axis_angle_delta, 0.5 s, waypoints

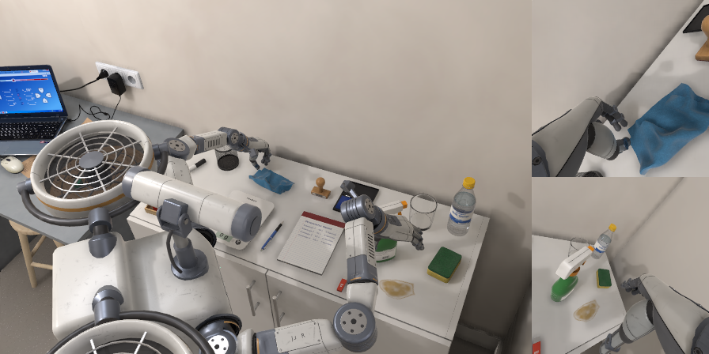R 531 9 232, 0 0 -100, 100 0 0, 96, tips 15 -12 123, 21 106 124, 4 106 125, -13 107 122, -28 104 102. L 347 642 30, 1 2 -100, -90 -44 -2, 17, tips 15 -31 124, 24 -63 125, 6 -63 125, -9 -40 66, -22 -39 59. Camera 95 -703 1303, 14 70 -70, 95 -29 -10

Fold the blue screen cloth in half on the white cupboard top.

right position: 0.0 0.0 0.0
left position: 0.0 0.0 -1.5; rotation: -0.90 0.44 -0.01 0.1; gripper: 1.8; thumb: 0.0 0.1 0.0; index: 0.0 0.0 0.0; middle: 0.0 -0.1 0.0; ring: 0.0 0.0 0.0; little: 0.0 0.0 0.0
